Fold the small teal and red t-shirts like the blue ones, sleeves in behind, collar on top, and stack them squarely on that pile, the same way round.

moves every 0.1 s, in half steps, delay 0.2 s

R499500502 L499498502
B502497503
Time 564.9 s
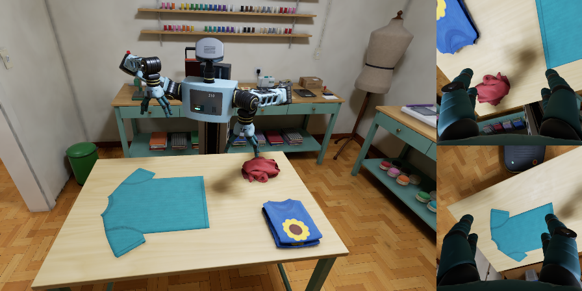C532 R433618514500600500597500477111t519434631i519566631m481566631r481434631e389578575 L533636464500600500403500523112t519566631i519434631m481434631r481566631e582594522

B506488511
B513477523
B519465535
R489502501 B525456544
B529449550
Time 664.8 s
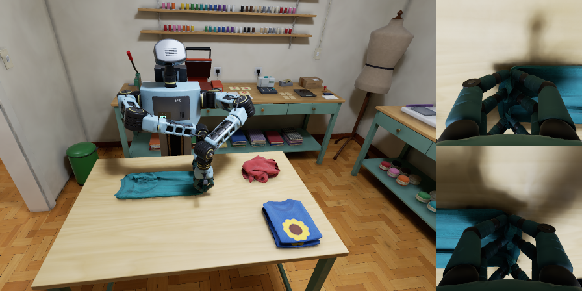C532 R488690495501600491599500513000t518491629i519507628m481508629r481492628e413617494 L492690464499600509401500487000t519510628i519493628m481491629r481508628e537608515

R506442508e503470505 L506440502
R505432506501500498500 L505432504501500498500
R503426503501500496500 L505426504501500496500
R503414503500500494500 L503416503502500494500
R503408503500500494500 L503408503502500492500
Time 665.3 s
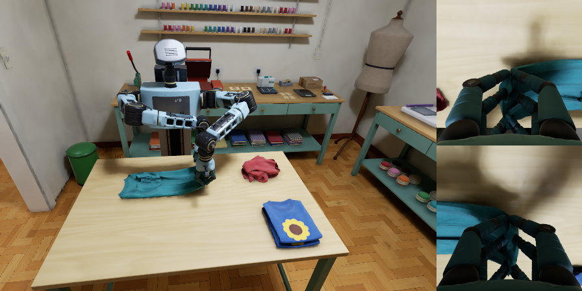C532 R490678496502600491599500513000t518491629i519507628m481508629r481492628e414612494 L494678465499600509401500487000t519510628i519493628m481491629r481508628e539603518

R503402503500500494500 L503402503500500492500
R503402503502500494500e491458508 L503400503500500492500e486458510
R503406503502500494500 L503404503500500492500e483460507
R501414503500500492500 L501412503502500492500e480464504
R501430503500500492500 L499430502502500492500e480472502
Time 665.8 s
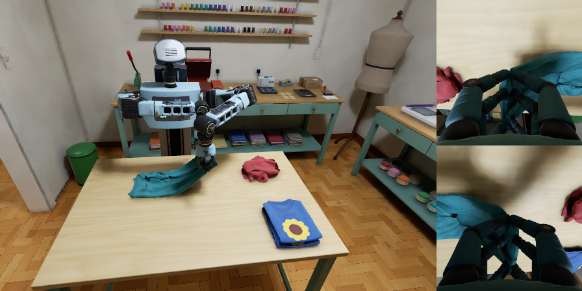C532 R491659496506599491599495513000t518491628i519507628m481508629r481492628e411604495 L495659465504599509401505487000t519510628i519493628m481491629r481508628e538596521

R499446502500500492500 L499448502502500492500
R494468500501500490500 L494468500501500490500
R484486499502500488500 L484484499502500488500
R466500496502500486500 L465498497502500486500
R449506495503500484500 L449508495503500484500r500468478
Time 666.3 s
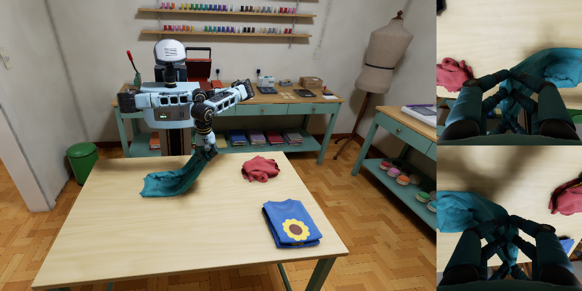C532 R491646496512599492598489513000t518491628i519507628m481508629r481493628e409599496 L496646465510599511401511487000t519510628i519493628m481491629r481508628e535589522

R437510493503500484500 L439512495503500482500
R433514494503500484500 L433514494502500482500
R435520494503500484500 L435518494501500484500
R439526493502500486500 L439526495500500485500
R443534495502500488500 L441536494502500488500
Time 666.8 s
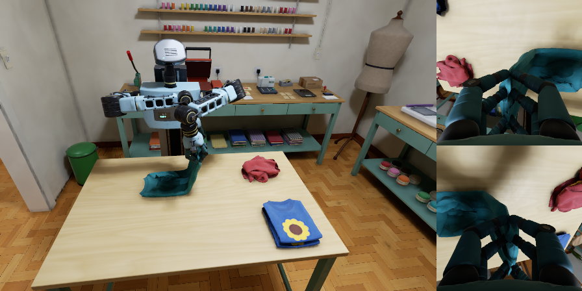C532 R481648494524597493596477513000t518491628i519507628m481508629r481493628e394601490 L485648463521597513404523487000t519509628i519493628m481491629r481508628e524589516

R445542495504500489500e422528494 L445542493502500488500
R447548496503500490500e425530497 L447548494501500490500
R451550495503500490500 L453550496499502489500
R457548497502500492500 L459548498500502492500
R465544497500500492500 L465544497500500492500e450526486
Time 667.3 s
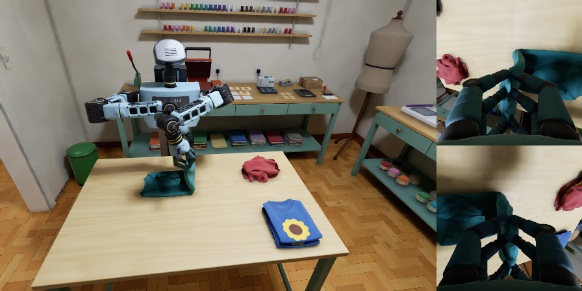C532 R469656493533594495594468513000t518491628i519507628m481508629r481493628e377607488 L474656462530594514406532487000t519509628i519493628m481491629r481508628e510593510

R471538497 L471536499500500494500
R477530499501500496500 L477530499
R483520501 L483520501499500497500
R489514501501500498500 L489514501
hold
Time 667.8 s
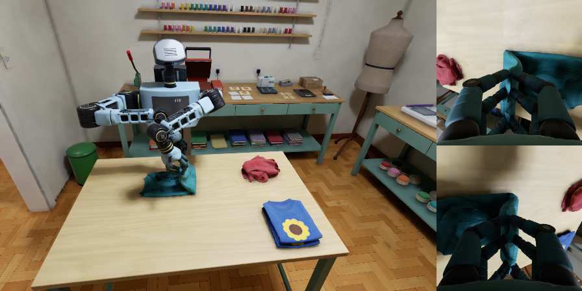C532 R462665492537593495592463512000t518491628i519507628m481508629r481493628e366613489 L467665461535593514408537488000t519509628i519493628m481491629r481508628e500598507

hold
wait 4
R503500503 L503498503
L505498504
hold
hold
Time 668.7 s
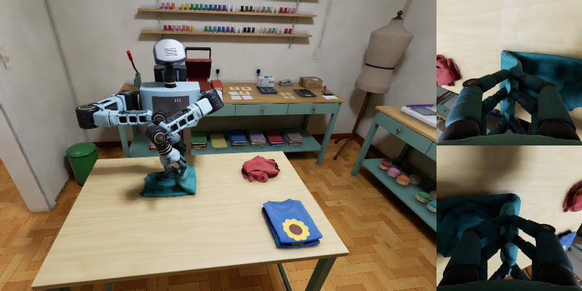C532 R462666492538592495592463513000t518491628i519507628m481508629r481493628e365614489 L466666461535592514408537488000t519509628i519493628m481491629r481508628e499599507

R501498503
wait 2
L501500503
R505500504 L505500504 B500498500
R511500506 L511500506 B501496499
R515500507 L515498507 B501493499
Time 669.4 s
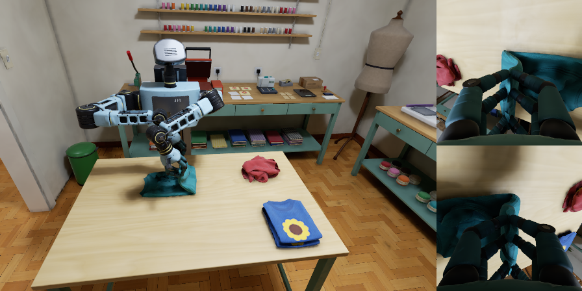C532 R462666492538592495592463513000t518491628i519507628m481508629r481493628e365614489 L466666461535592514408537488000t519509628i519493628m481491629r481508628e499599507

R521500507 L520498509501500498500 B501491499
R524498510 L526498510 B501489499
R530498512 L530498512 B502488499
R534498513 L534500511i500531478 B502486499
R538500512 L538500512 B502485499
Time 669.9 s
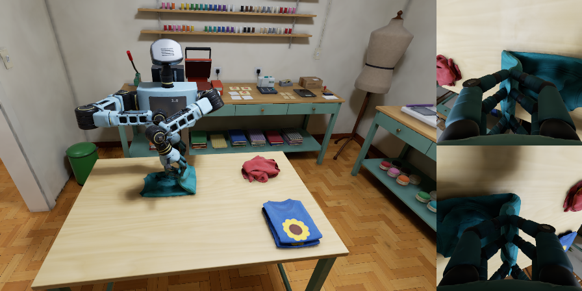C532 R461666492538592495592463512000t518491628i519507628m481508629r481493628e365614488 L466666461536592514408538488000t519509628i519493628m481491629r481508628e499598506

R538500514 L540498513500498500500 B502484499
R539498516 L541498515e534486511 B503484498
R539498515 L541498515 B503484498
R539498515501498498500 L541500515 B502484498
R540500513e538494499 L539498515 B502484499
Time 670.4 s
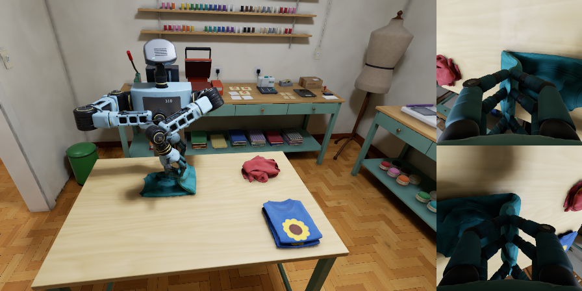C532 R461666492538592495592463512000t518491628i519507628m481508629r481493628e365614484 L465666461536592514408538488000t519509628i519493628m481491629r481508628e498596505

R537500516e535494501 L538498514 B502485499
R534500513t500522488 L534498513 B502487499
R530498512 L532500510 B502488499
R529498509 L528498511 B502490499
R522498509 L522498509 B501492499
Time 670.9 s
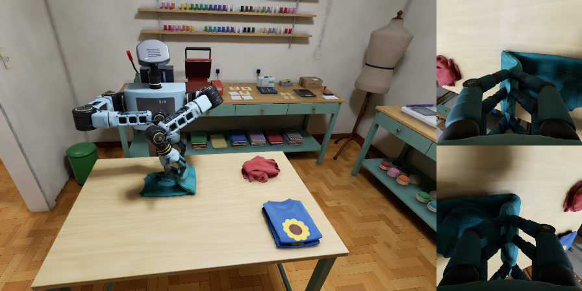C532 R461666492538592496592463512000t518491628i519507628m481508629r481493628e365613482 L465666461536592514408538488000t519509628i519493628m481491629r481508628e498594505

R517500507 L517498507 B501494499
R510498507 B500496500
L507500504
hold
R501500503
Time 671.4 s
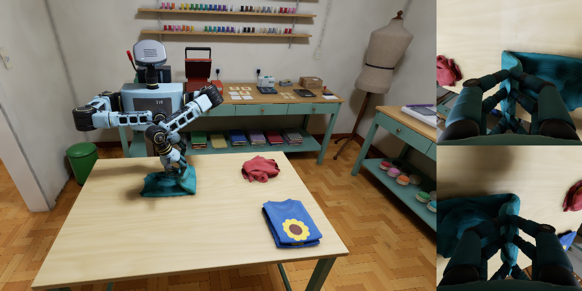C532 R462666492538592496592462512000t518491629i519507628m481508629r481493628e366613482 L466666461536592514408538488000t519509628i519493628m481491629r481508628e498593505

L499498502
hold
hold
hold
R499498502
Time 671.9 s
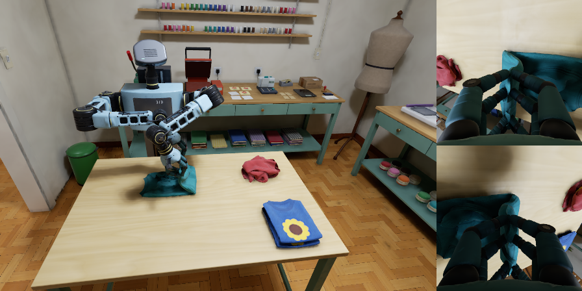C532 R462666492538592496592462512000t518491629i519507628m481508629r481493628e366613482 L466666461536592514408538488000t519509628i519493628m481491629r481508628e498593506

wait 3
R495500503 L496498501
R491500501 L493500502
R485500500 L485500502
R479502500501500498500 L477502499501500498500
R470502497 L469502499
R461504496501500496500 L461506496501500496500
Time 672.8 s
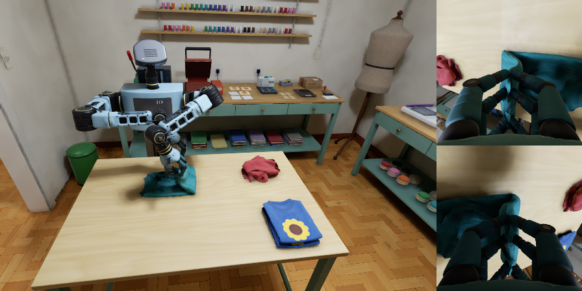C532 R461666492538592495592462512000t518491629i519507628m481508629r481493628e365613482 L466666461536592514408538488000t519509628i519493628m481491629r481508628e497593505

R453508496 L453508496
R449512495499500496500 L447510496499500496500
R445514493 L445514495
R445516493499500496500 L445516495499500496500
R445516495 L445518495
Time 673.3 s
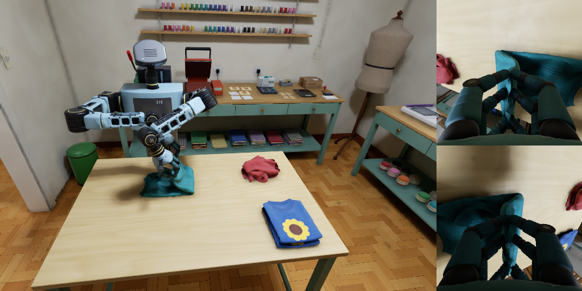C532 R454668491541591496591460512000t518491629i519507628m481508629r481493628e356615481 L458667460538591515409540488000t519509628i519493628m481491629r481507628e490596502

R445518495501500496500 L445518495499500496500
R445520495e437508514 L445520495499500496500
R445524493501500496500 L445524495499500496500
R445528493501500496500 L445528495499500496500e433532494
R445532493501500496500 L447532494501500496500e430538495
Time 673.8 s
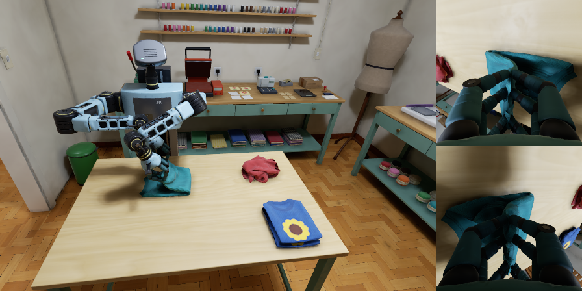C532 R442671489543590496590457512000t518491629i519507628m481508629r481493628e342618483 L446671458541590515410543488000t519509628i519493628m481491629r481507628e478601499

R447536494501500496500 L447534494499500496500
R449538495501500496500 L451538495499500496500
R455542496501500496500 L455540496499500496500
R459540498499500496500 L459542498500502494500
R465540497499500496500 L465540497
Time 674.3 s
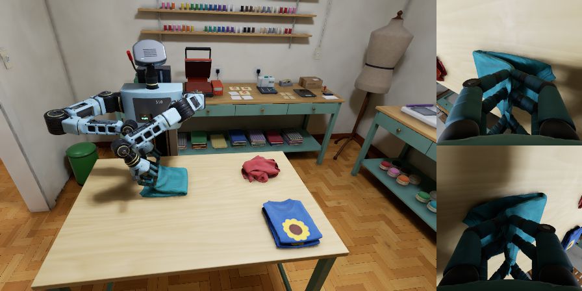C532 R431678488546589497588454511000t518491629i519507628m481509629r481493628e329622488 L435678457544588516412546488000t519509628i519493628m481491629r481507628e464608499

R471538497499500496500 L469538499499502496500
R477534499501500496500 L473532500499502497500
R483530501e486512510 L483528501499500497500e478588510
R489520501501500498500 L493520502e492582506
R494514500 L506514502501496498500e498564506
